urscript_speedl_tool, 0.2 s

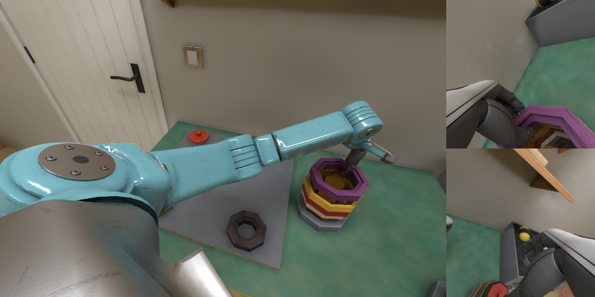R 444 98 136, 0 100 0, 80 0 60, 96, tips 15 -12 123, 21 106 124, 4 106 125. L 376 449 426, -3 100 -3, -74 -5 -67, 17, tips 15 -31 124, 22 -62 125, 4 -63 125. Base. Camera 619, 0 66 75, 100 0 0

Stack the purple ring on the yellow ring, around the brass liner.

speedl(in_tool([0.000, 0.000, 0.000, 0.00, 0.00, 0.00]), a=5) # right
rq_move(0) # right
set_thumb([0.000, 0.000, 0.000]) # right
set_index([0.000, 0.000, 0.000]) # right
set_middle([0.000, 0.000, 0.000]) # right
speedl(in_tool([0.000, 0.000, 0.000, 0.00, 0.00, 0.00]), a=5) # left
rq_move(249) # left
set_thumb([0.000, 0.000, 0.000]) # left
set_index([0.000, 0.000, 0.000]) # left
set_middle([0.000, 0.000, 0.000]) # left
set_base([0.000, 0.000, 0.00])
